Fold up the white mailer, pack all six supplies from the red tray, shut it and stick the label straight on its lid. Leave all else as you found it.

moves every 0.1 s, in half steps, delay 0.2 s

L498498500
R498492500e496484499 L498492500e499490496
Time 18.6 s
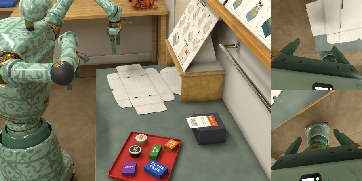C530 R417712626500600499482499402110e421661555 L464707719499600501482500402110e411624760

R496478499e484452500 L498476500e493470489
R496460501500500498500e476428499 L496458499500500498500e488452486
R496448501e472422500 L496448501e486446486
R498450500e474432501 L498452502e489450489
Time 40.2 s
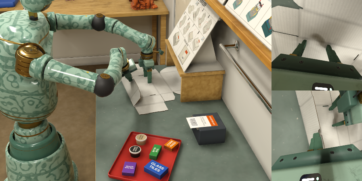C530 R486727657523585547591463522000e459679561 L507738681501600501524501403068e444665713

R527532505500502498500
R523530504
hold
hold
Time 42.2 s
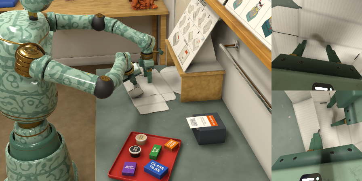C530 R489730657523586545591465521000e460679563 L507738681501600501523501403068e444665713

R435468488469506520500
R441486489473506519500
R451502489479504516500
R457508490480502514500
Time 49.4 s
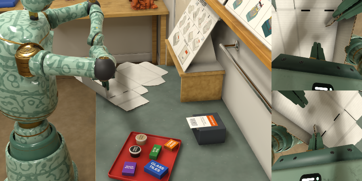C530 R454727636509598520600491497002e461658557 L451728663516598487411509454000e433652739

hold
R502498489500524502500 L500498502498480502500
R505498481499548506500 L503498504499460504500
R506498477499556506500 L505500503499452504500
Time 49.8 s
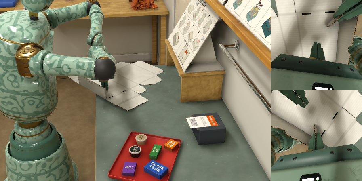C530 R454727635510598519599492489002e461657556 L451727664516598487414507449000e433652739

R506500478499554506500 L507500503499452504500
R506500478497548507500 L505498505499458504500
R504500479495542505500 L503498506499464506500
R504500479495540505500 L503500507501468506500
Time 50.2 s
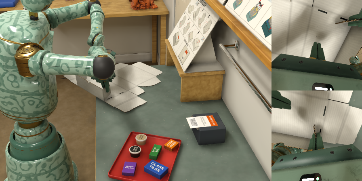C530 R456727631512598514587496451002e461654555 L452727664517598492437504423000e434649737

R504500479495538507500 L503500507501468508500
R504500479495538507500 L501498508501468508500
R504500477495538507500 L502498510501468506500
R504500477497538507500 L502500512499466506500
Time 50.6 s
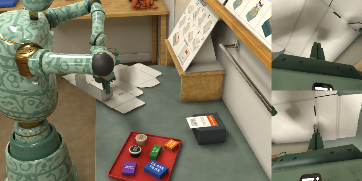C530 R457727626511599508569498428002e460651554 L453727666513599496457502410000e435647735

R504500477498538509500 L502500512500466508500
R504500477498538509500 L503500514500468508500
R503500475498540509500 L501500514500464508500
R504500469498552513500 L498502523500450512500
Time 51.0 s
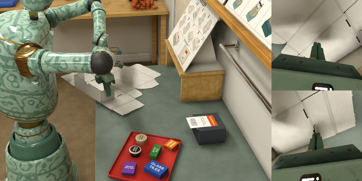C530 R458727621507600503546499411002e459649552 L454728669508600499481500402000e435645735

R504502465497560517500 L497502529499442514500
R501502475498542513500 L498500521500462508500
R500502490 L499500506501486504500
L500500500
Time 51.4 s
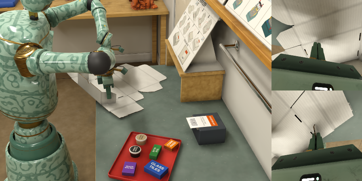C530 R459727615501600501511500401002e458647548 L453728674500600500516500401000e433644737

hold
L500500500500498498521
L498506500500486498500
L498512500500472500540
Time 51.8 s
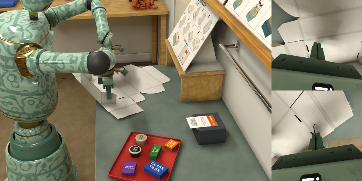C530 R459727615500600500510500400002e458647548 L454728674500600500518500402006e433644737

L498518500500458500535
L498522498500450500515
L498528500500464500500
L498532500500484500500
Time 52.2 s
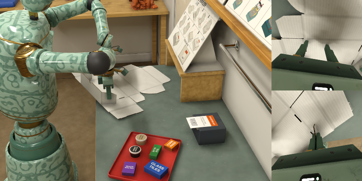C530 R459727615500600500510500400002e458647548 L453732674500600500545500411060e434644736

L498526500
R498500500502500502525 L498518500
L500512502
L500508500
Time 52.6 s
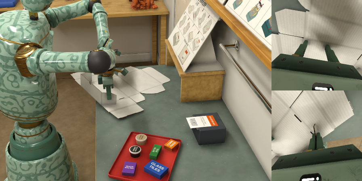C530 R459727614501600498509498400011e458646549 L453737674500600500552501414060e435647735

hold
R500500502
R513498502
R527496505500498500500
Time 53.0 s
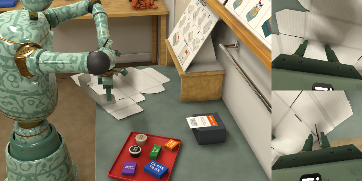C530 R459727614500600500510500400027e458647548 L453737674500600501552501414060e435647735

R543498512500490500500
R553502521500480500500
R559508534500464500500
R559514544500450498500
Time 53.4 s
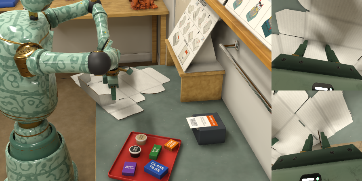C530 R467727617500600500517500401027e459648550 L453737674500600501552501414060e435647735

R551514541500450498500 L500506500498500500500
R539512533502460498500
R522506518502478498500
hold
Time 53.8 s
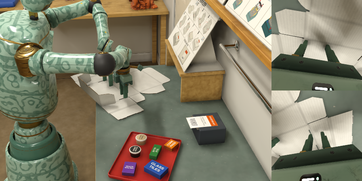C530 R478730625499600500549500413027e462654559 L453737674499600500552501414060e435647735

R500498502
hold
hold
hold
R500514500
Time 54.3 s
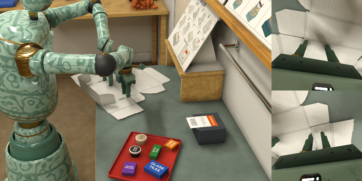C530 R479731626500600500552500414027e462655560 L453737674499600500552501414060e435647735

R500528500
R500530500
R500522500
R500514500 L500504500
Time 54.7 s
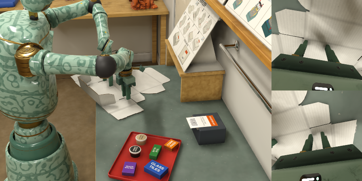C530 R479735626500600500552500414027e462658560 L453737674499600500552501414060e435647735

R500510500
R500506500
L502502500
R499502496500502500500 L504502499500502498500
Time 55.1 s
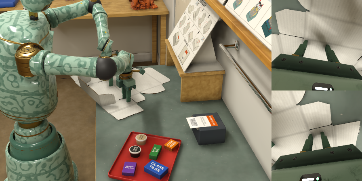C530 R479737626500600500552500414027e462659561 L453737674499600500552501414060e435647735

R499502492500506500500 L510502498500506498500
R497502484500510500500 L517502495500510498500
R496504478500514502500 L523502492498514498500
R495504472500518502500 L528502489498520498500
R492504469500522500500 L532502486500524500500
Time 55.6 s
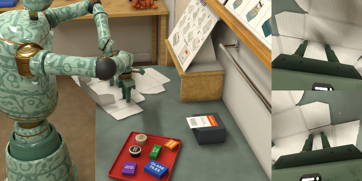C530 R479737624500600500547500412027e462658558 L455737673500600501547501412061e436648734

R492504467500524500500 L536502483500524500500
R492504467500526502500 L537502483500524498500
R490504469500524502500 L536502483500524498500
R488504470498522502500 L533502482498524498500
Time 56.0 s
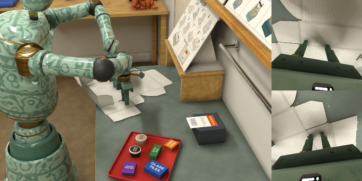C530 R478737618500600500532500405027e460657552 L462738670499600501532501405060e438650730

R489504474498520502500 L527502483500520498500
R490504481500518500500 L524502485500516498500
R492504487500512500500 L518502488498512498500
R494504491500508502500 L511502494498508498500
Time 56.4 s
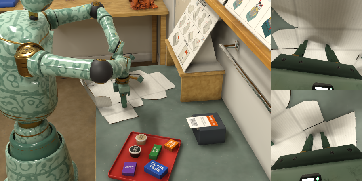C530 R476737613500600500516500401027e458656548 L469738667500600501516501401060e440653725

L506502499500504498500
hold
R500504498500500500500
hold
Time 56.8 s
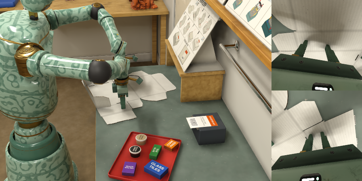C530 R475737611500600500511500401027e458656547 L471738666500600500511500401060e441653725

L498498498500502500500
L485480495500514500500
L470454489500526500497
L454432484500540498500
L441424481500552500496
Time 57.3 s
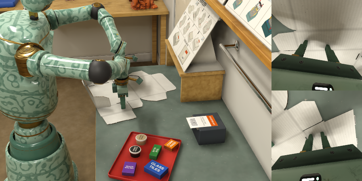C530 R475737611500600500511500401027e458656547 L469735665500600500504501400060e440650726

L428436477500564502500
L418454475500572502500
L414468474500574500500
L414474474502574500495
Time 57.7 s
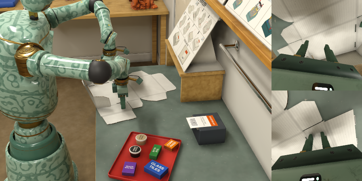C530 R475737611500600500511500401027e458656547 L455720661500600500463500407054e438642727

L414476474502576502500
L416480473500574502500
L431496478500560502500
L450518483500544502496
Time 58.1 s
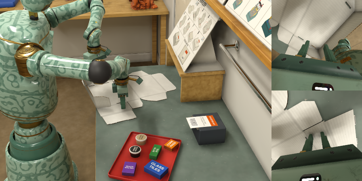C530 R475737611500600500511500401027e458656547 L437715655501600500419501441049e439640724

L472546491500524502500e514548487
L489564498
L498562500500502500500
L500548500500500500460
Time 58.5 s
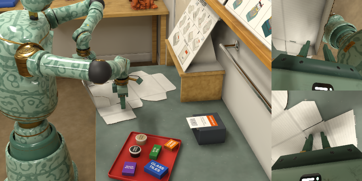C530 R475737611500600500511500401027e458656547 L428721652500600500406500465045e442648720

L500526498500500500460
L500508498500500500485
hold
hold
